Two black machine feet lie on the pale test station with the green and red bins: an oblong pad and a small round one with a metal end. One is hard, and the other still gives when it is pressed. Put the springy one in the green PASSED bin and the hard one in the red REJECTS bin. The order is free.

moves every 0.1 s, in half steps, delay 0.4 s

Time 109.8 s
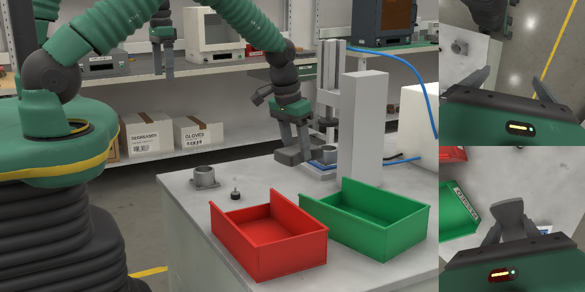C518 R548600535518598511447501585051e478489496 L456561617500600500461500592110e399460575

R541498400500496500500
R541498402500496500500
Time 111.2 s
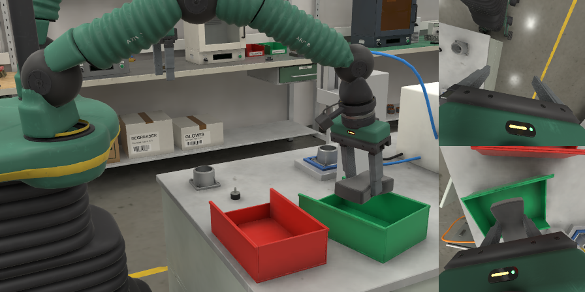C518 R572601479516598513440499580051e490501465 L457561616500600500461500592110e399460575

R496496503500498500500
hold
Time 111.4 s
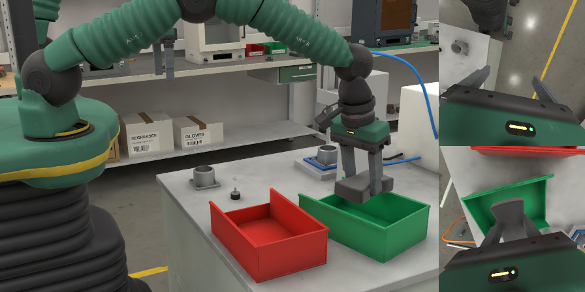C518 R572601479516598513440500580051e489501465 L456561617500600500461500592110e399460575

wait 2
R498524502
R499556504
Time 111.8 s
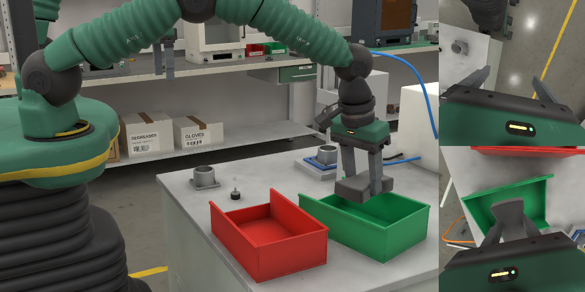C518 R572601480516598513440500580051e489501465 L457561617500600500461500592110e399460575

R499578504
R500580500
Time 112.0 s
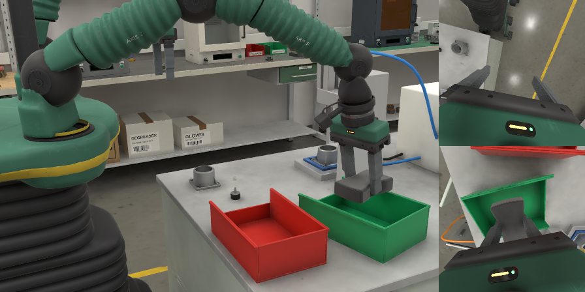C518 R572601480516598513439500580051e489501465 L456561617500600500461500592110e399460575

R498568498
R498546500
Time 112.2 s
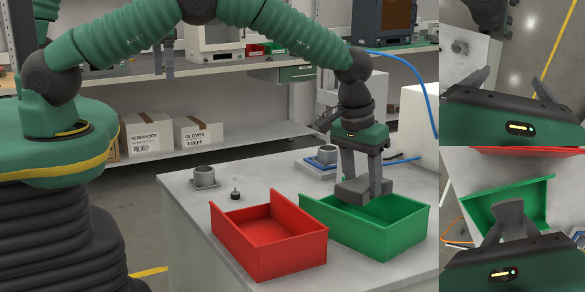C518 R572604480516598513439500580051e490502465 L456561617500600500461500592110e399460575

R498522500
R496508501500498498500
